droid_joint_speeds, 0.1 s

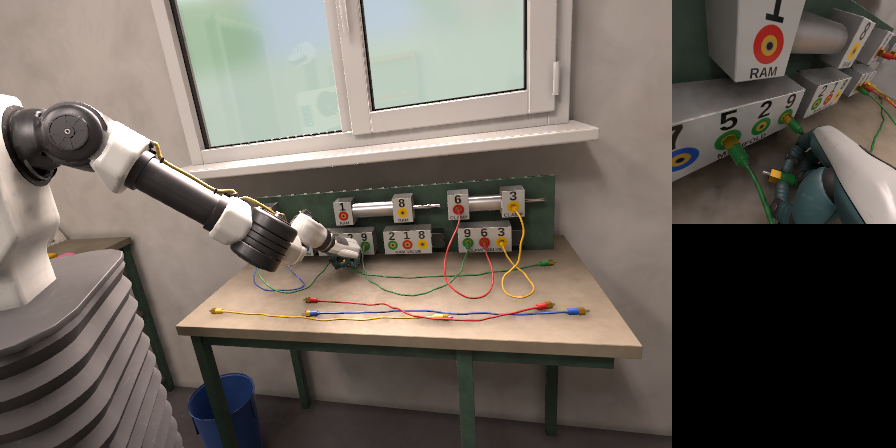R joints -11 48 79 2 -52 112, 363 -656 8, 36 -6 -93, 2 -100 7, 2, tips 18 34 106, 19 56 108, 6 44 66, -10 42 59, -22 41 53. Torso joints 335. Base. Camera -694 -437 478, 94 -18 -29, -23 -96 -14

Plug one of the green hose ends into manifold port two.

[-0.19, -0.06, 0.52, -0.84, -0.80, 0.17, 0.99, -0.001, 0.010, -0.008, 0.000, 0.000, 0.000, 0.000, 0.000, 0.000, 0.003, 0.007, -0.014, 0.000, 0.000, 0.000, 0.000, 0.000, 0.000, 0.00]
